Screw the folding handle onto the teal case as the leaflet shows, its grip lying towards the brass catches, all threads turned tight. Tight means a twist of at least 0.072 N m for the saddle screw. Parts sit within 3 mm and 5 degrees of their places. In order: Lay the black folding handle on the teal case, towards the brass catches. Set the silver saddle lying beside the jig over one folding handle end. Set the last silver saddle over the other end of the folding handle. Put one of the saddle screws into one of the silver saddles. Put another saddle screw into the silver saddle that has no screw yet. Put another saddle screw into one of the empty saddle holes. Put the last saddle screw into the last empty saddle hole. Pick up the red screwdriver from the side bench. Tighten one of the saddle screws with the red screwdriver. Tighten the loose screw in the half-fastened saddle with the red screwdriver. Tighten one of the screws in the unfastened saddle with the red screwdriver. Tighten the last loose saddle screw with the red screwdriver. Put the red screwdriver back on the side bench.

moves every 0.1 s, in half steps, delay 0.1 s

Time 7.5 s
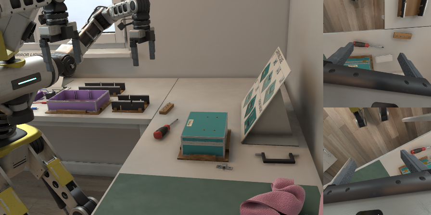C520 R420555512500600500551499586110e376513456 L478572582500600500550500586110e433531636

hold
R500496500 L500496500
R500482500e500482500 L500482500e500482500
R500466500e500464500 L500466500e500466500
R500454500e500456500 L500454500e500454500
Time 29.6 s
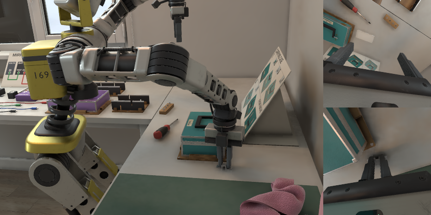C520 R539636483500600500592500460014e500542437 L513554597500600500498500600110e461515644

R500444506500498500500
R498432512500496500500
R501412520500494500500
R499402532500494502500
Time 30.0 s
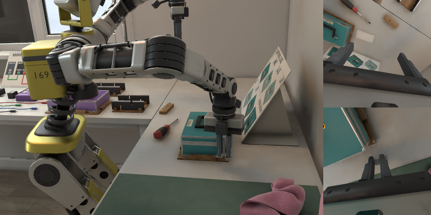C520 R539625484501600500592499461014e498536435 L513554597500600500498500600110e461515644

R500412558500492502500e507452534
R498434584500490500500
R499460602498492500500
R499480610500492500500
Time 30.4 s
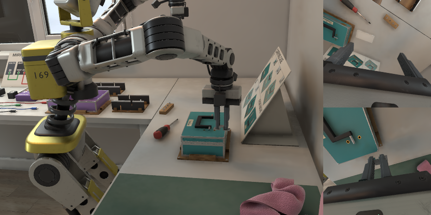C520 R539606496501600500594500467014e499527441 L513554597500600500498500600110e461515644

R499494614500492500500
R497500614502492500500
R497506612502492500500
R499512604500492500500
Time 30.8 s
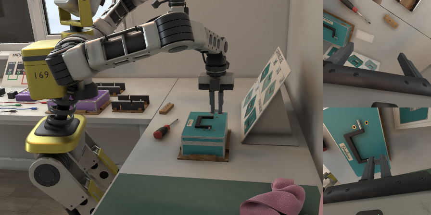C520 R539604520500600500596500473014e505528460 L513554597500600500498500600110e461515644

R500520582500494500500
R499526554
R499518526502498498500
hold
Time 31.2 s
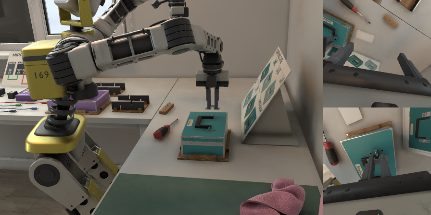C520 R539608538499600500597501477014e507533477 L513554597500600500498500600110e461515644

hold
hold
R502514498
R504526498
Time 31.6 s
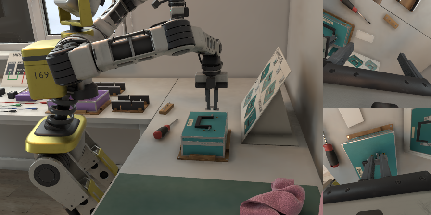C520 R538608539500600500597500477014e507533478 L513554597500600500498500600110e461515644

R502526498
R500520500
R500518500
R500516500
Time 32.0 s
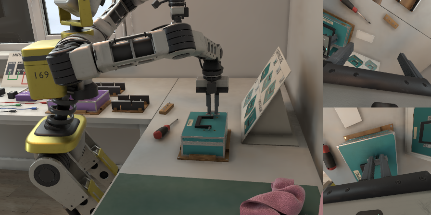C520 R539613539500600500597500477014e507536478 L513554597500600500498500600110e461515644

R500510500
hold
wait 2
R498500500
Re500496504
